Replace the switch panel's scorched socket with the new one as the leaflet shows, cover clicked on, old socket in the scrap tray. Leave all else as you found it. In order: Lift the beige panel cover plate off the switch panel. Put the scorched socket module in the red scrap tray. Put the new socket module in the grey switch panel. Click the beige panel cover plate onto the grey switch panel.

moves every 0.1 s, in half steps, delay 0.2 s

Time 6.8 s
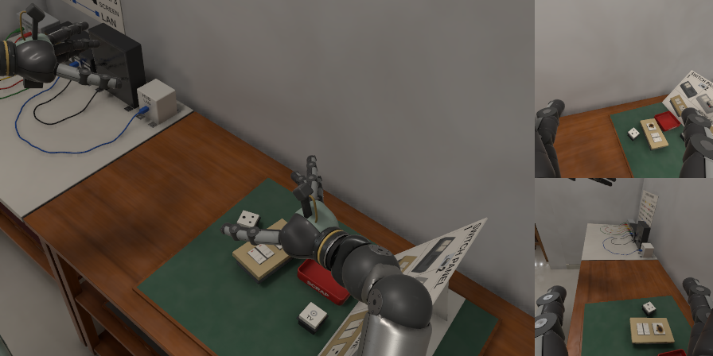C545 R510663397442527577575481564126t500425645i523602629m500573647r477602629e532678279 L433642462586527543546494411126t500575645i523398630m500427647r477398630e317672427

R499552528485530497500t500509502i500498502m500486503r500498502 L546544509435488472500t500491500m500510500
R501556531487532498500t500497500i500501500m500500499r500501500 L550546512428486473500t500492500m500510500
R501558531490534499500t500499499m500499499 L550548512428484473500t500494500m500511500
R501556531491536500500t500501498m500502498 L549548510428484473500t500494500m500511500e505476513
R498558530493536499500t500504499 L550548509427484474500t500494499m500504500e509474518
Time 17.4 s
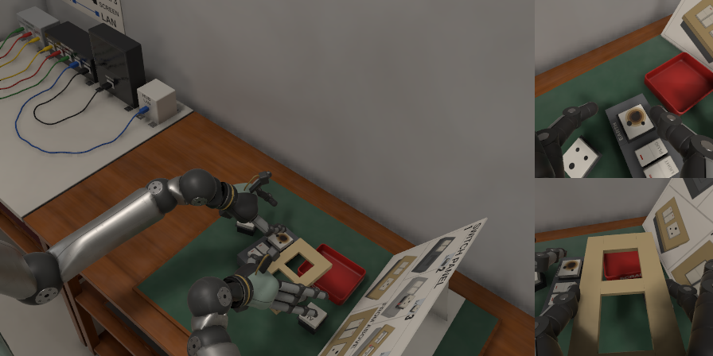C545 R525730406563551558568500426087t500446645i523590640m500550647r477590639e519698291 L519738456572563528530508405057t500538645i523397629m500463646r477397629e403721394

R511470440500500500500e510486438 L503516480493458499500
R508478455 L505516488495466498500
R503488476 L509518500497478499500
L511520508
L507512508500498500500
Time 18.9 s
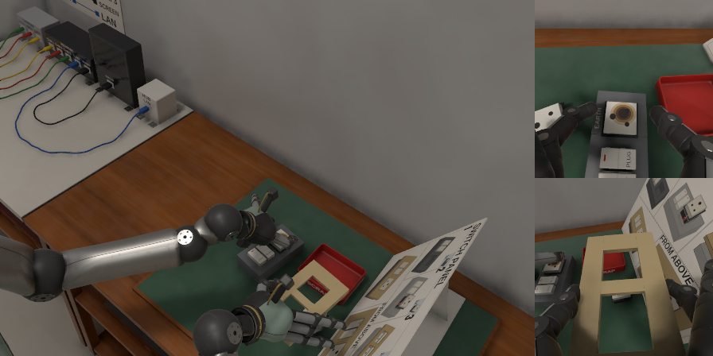C545 R530722387563552558568500427087t500446645i523590640m500550647r477590639e525692272 L522746452554567550568500427057t500538645i523397629m500463646r477397629e406719396

hold
L498510501
L497522504
L497530504
L498530501
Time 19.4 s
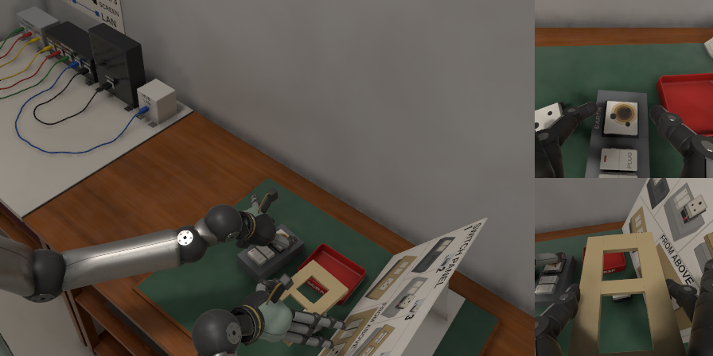C545 R529722387563552558568500427087t500446645i523590640m500550647r477590639e525691273 L522748453554567550568500427057t500538645i523397629m500463646r477397629e405720396

L497528499
L497524499
L497512499
hold
L497502499
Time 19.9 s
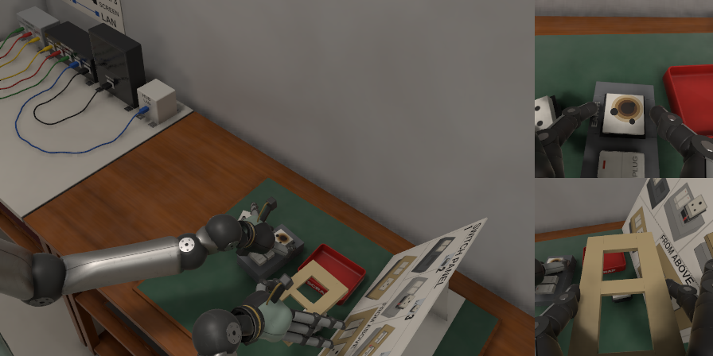C545 R529722387563552558568500427087t500446645i523590640m500550647r477590639e525691273 L522755453555567551568500427057t500538645i523397629m500463646r477397628e405720394

hold
hold
L496498500r500502502
L496496500
L498496501499498498500r500502502
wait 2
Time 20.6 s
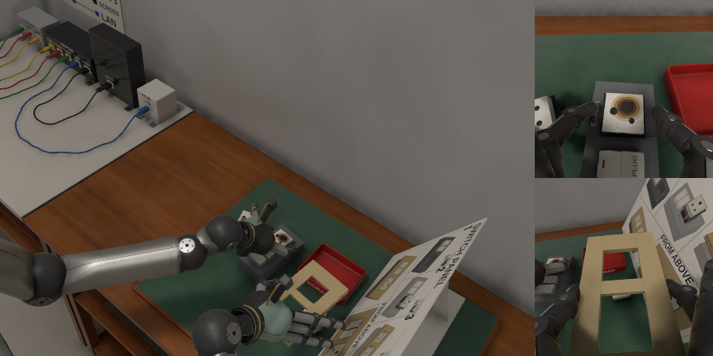C545 R529722387563552558568500427087t500446645i523590640m500550647r477590639e525691273 L522755453554567551568501427057t500538645i523397629m500463646r477397629e405720394

L497498499
Lt500498500m500502500r500501501
Lt500495500m500505500
L496498497r500501500
Lt500495500m500505500
Lt500495500m500505500
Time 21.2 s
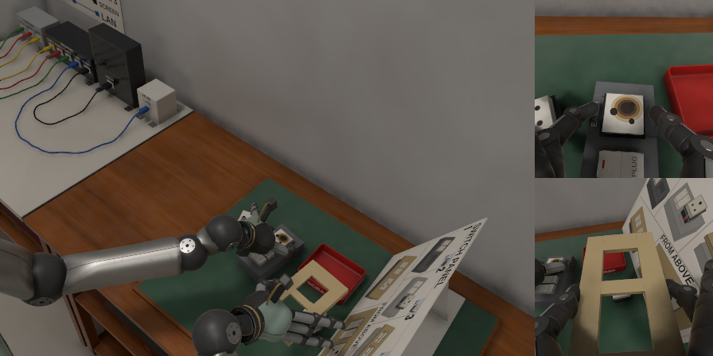C545 R529722387563552558568500427087t500446645i523590640m500550647r477590639e525691273 L522755453554567551568500427053t500536645i523397629m500466646r477397629e406720394

Lt500495500m500505500
Lt500495500m500505500
Lt500495500m500505500r500500501
Lt500494499i500501501m500509498
Lt500480494i500505504m500530489r500503503
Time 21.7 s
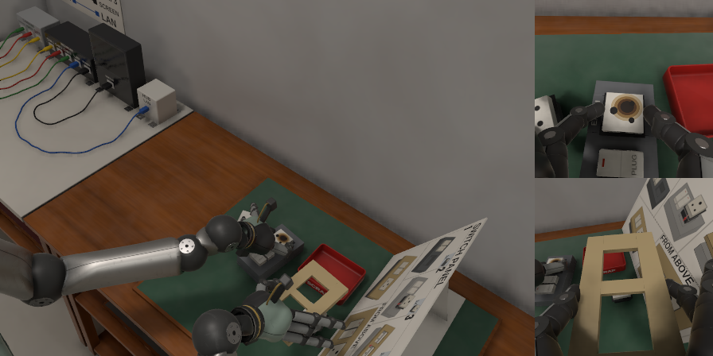C545 R529722387563552558568500427087t500446645i523590640m500550647r477590639e525691273 L522755453554567551568500427041t500530645i523397629m500471647r477397628e405720394

L498496501t500469487i500506505m500545477r500506505
L498484501t500466484i500506505m500547473r500506505e500496509
L498466501t500465483i500506505m500548471r500506505
L500438500t500468486i500506505m500546475r500506505
L503420496500506500500t500468486i500507505m500547474r500506505
